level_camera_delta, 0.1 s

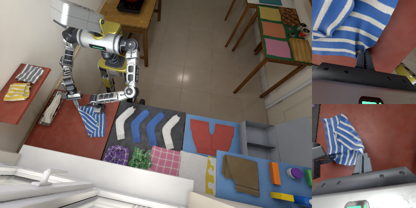R -597 1095 508, 6 86 -50, -99 0 -12, 3. L -425 1184 503, 0 100 -1, 7 1 100, 3. Base. Camera 1980, 2 90 44, 100 -2 0

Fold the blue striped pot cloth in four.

R502498501497502499502 L508482494496503501497 B500500500
